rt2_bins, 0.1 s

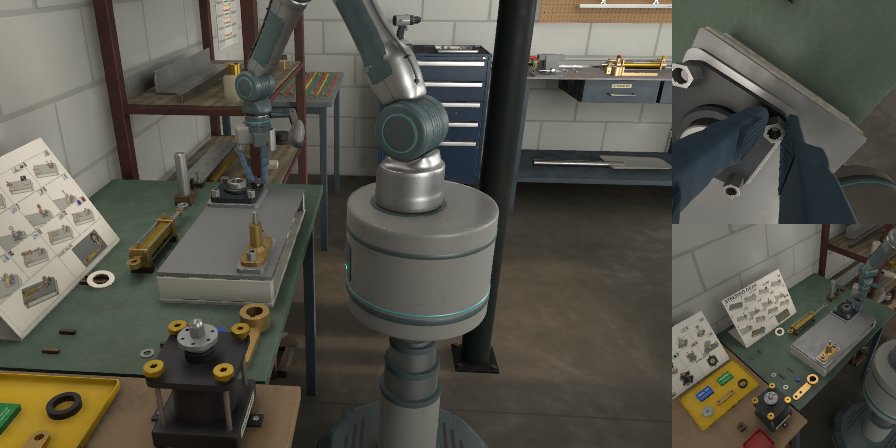R 422 -204 930, -1 0 -100, -95 -32 1, 18. Base. Camera 69 1198 1441, 10 -91 -41, -99 -11 0

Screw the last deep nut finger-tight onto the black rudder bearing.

0 128 130 128 126 128 85 255 128 128 128
